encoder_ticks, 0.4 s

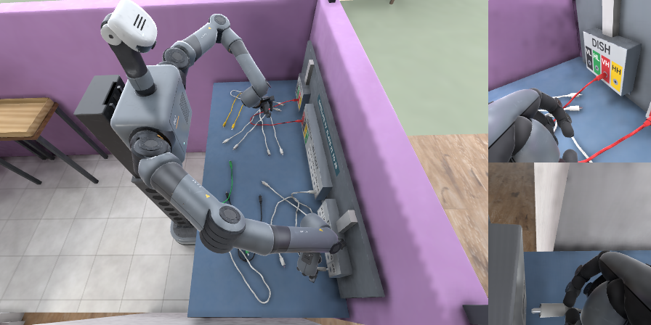R joints 74 63 -106 62 -102 68 -27, 600 -469 62, 37 -4 -93, -53 -83 -17, 0, tips 15 37 108, 24 52 110, 6 45 63, -14 43 56. L joints 66 77 -82 123 -134 88 -20, 481 262 137, 39 -13 -91, -12 -99 9, 6, tips 18 -31 107, 25 -62 109, 6 -44 75, -13 -40 67. Torso joints 757. Base. Camera 372 -569 984, -3 53 -85, 100 -1 -4
2895,2769,845,2753,888,2817,1743,0,15,37,108,24,52,110,6,45,63,-14,43,56,2795,2926,1115,3445,520,3048,1818,6,18,-31,107,25,-62,109,6,-44,75,-13,-40,67,757,0,0,2048

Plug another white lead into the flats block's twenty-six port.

2893,2753,850,2724,894,2818,1728,0,18,45,104,23,44,105,6,44,63,-13,43,56,2795,2926,1115,3445,521,3048,1817,6,18,-31,107,25,-62,109,6,-44,75,-13,-40,67,757,0,0,2048
